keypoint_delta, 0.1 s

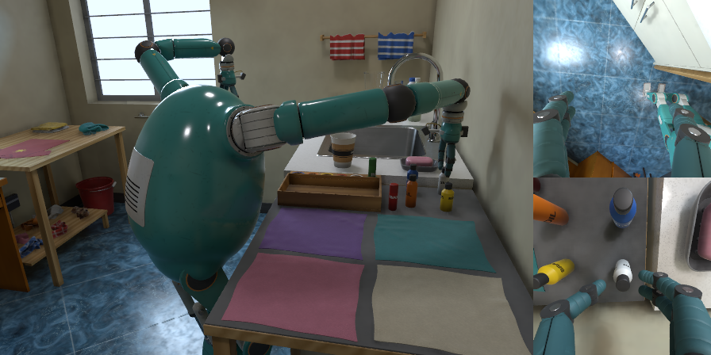R 534 438 1211, 0 100 0, 24 0 97, 45, tips 0 -31 145, 12 30 147, -12 30 146. L -164 319 1719, 0 100 0, 54 0 -84, 126, tips 0 75 145, 12 -74 147, -12 -74 147. Base. Camera 524, -1 35 94, 100 4 0

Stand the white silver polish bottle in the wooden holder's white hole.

R500515500501500504499500496t500500500i500500500m500500500 L500500500500500500500500500 B500500500
